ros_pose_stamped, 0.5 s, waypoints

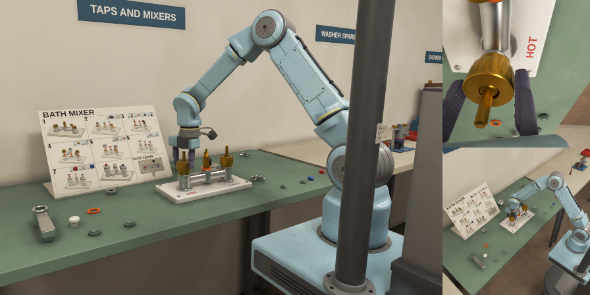R 551 163 109, 0 0 -100, -95 -30 0, 55. Base. Camera -388 697 397, 80 -56 -21, -57 -82 1
pose: {position: {x: 0.5509, y: 0.1633, z: 0.1091}, orientation: {x: 0.807, y: -0.590, z: 0.000, w: 0.000}}
gripper: {position: 0.0553}
base: {forward: 0.0000, left: 0.0000, turn_left: 0.000}

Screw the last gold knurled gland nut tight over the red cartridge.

pose: {position: {x: 0.5704, y: 0.1472, z: 0.1085}, orientation: {x: 0.993, y: -0.115, z: 0.000, w: -0.002}}
base: {forward: 0.0000, left: 0.0001, turn_left: 0.000}
